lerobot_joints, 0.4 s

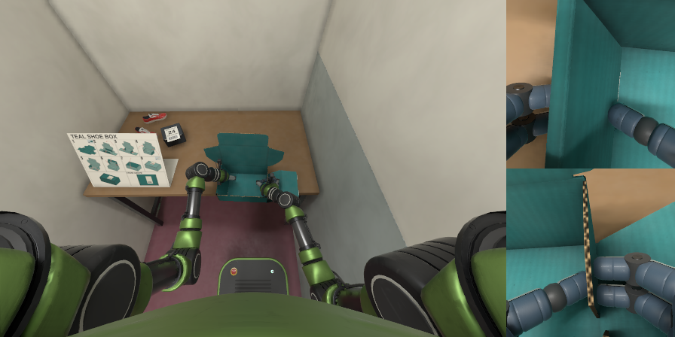R joints -13 -11 98 52 -40 56, 557 -75 44, 80 2 -60, 0 -100 -3, 0, tips 0 -6 129, 12 9 130, -12 10 130. L joints 2 3 94 43 -81 77, 565 156 35, 39 -4 -92, -5 -100 2, 30, tips 0 21 132, 12 -26 134, -12 -26 136. Torso joints 665. Base. Head 0 57. Camera 102 0 857, 54 0 -84, 0 -100 0
{"right_j1.pos": -13.3, "right_j2.pos": -11.0, "right_j3.pos": 97.9, "right_j4.pos": 52.0, "right_j5.pos": -39.5, "right_j6.pos": 56.1, "right_grip.pos": 0, "right_thumb_x.pos": 0.0, "right_thumb_y.pos": -5.9, "right_thumb_z.pos": 129.2, "right_index_x.pos": 11.5, "right_index_y.pos": 9.4, "right_index_z.pos": 129.6, "right_middle_x.pos": -11.5, "right_middle_y.pos": 9.6, "right_middle_z.pos": 130.0, "left_j1.pos": 1.9, "left_j2.pos": 2.9, "left_j3.pos": 94.4, "left_j4.pos": 43.2, "left_j5.pos": -81.2, "left_j6.pos": 76.5, "left_grip.pos": 24, "left_thumb_x.pos": 0.0, "left_thumb_y.pos": 21.1, "left_thumb_z.pos": 131.6, "left_index_x.pos": 11.5, "left_index_y.pos": -26.1, "left_index_z.pos": 133.8, "left_middle_x.pos": -11.5, "left_middle_y.pos": -26.1, "left_middle_z.pos": 135.7, "t1.pos": 664.8, "forward.pos": 0.0, "left.pos": 0.0, "turn_left.pos": 0.0, "pan.pos": 0.0, "tilt.pos": 57.1}

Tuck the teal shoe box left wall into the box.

{"right_j1.pos": -13.3, "right_j2.pos": -11.2, "right_j3.pos": 97.2, "right_j4.pos": 53.3, "right_j5.pos": -38.9, "right_j6.pos": 54.5, "right_grip.pos": 0, "right_thumb_x.pos": 0.0, "right_thumb_y.pos": 1.6, "right_thumb_z.pos": 124.0, "right_index_x.pos": 11.5, "right_index_y.pos": 3.9, "right_index_z.pos": 126.3, "right_middle_x.pos": -11.5, "right_middle_y.pos": 5.1, "right_middle_z.pos": 128.8, "left_j1.pos": 2.7, "left_j2.pos": 3.0, "left_j3.pos": 93.0, "left_j4.pos": 42.9, "left_j5.pos": -80.7, "left_j6.pos": 74.8, "left_grip.pos": 0, "left_thumb_x.pos": 0.0, "left_thumb_y.pos": 6.0, "left_thumb_z.pos": 121.0, "left_index_x.pos": 11.5, "left_index_y.pos": -4.5, "left_index_z.pos": 123.7, "left_middle_x.pos": -11.5, "left_middle_y.pos": -5.7, "left_middle_z.pos": 124.0, "t1.pos": 664.5, "forward.pos": 0.0, "left.pos": 0.0, "turn_left.pos": 0.0, "pan.pos": -0.1, "tilt.pos": 57.1}
